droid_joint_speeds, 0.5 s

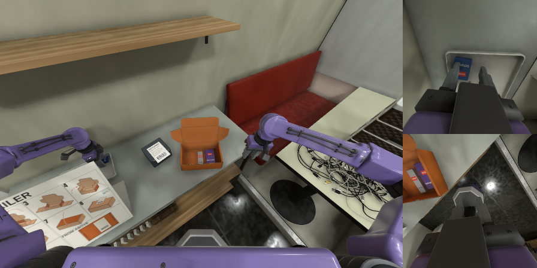R joints 91 63 82 114 -62 -91 77, 463 -221 139, 2 14 -99, 1 -99 -14, 32. L joints 115 63 26 74 -47 -64 -51, 489 543 29, 0 0 -100, -90 -43 0, 47. Torso joints 831. Base. Camera 128 0 683, 65 0 -76, 0 -100 0

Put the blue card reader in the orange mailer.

[0.00, -0.01, 0.00, -0.01, 0.00, 0.00, 0.00, 0.66, -0.05, -0.03, 0.01, -0.04, 0.04, 0.00, -0.01, 0.50, 0.000, 0.000, 0.000, 0.000]
